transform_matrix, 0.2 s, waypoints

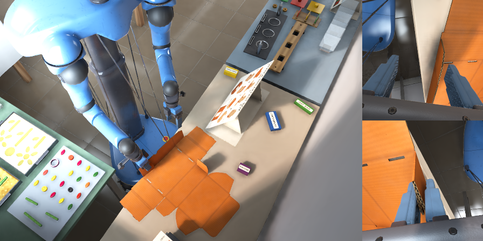R 354 -171 49, 24 17 -96, -97 3 -24, 14. L 280 84 103, 24 -17 -96, 97 0 24, 72. Base. Camera 897 -392 1507, -37 32 -87, 68 73 -2
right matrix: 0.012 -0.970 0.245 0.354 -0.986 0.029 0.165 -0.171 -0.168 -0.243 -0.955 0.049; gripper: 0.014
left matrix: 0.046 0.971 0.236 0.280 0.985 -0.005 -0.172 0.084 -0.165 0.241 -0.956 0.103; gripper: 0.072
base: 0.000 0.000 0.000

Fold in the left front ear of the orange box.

right matrix: 0.012 -0.969 0.245 0.354 -0.986 0.030 0.166 -0.171 -0.168 -0.244 -0.955 0.049; gripper: 0.000
left matrix: 0.024 0.971 0.240 0.278 0.986 0.016 -0.166 0.080 -0.165 0.241 -0.956 0.079
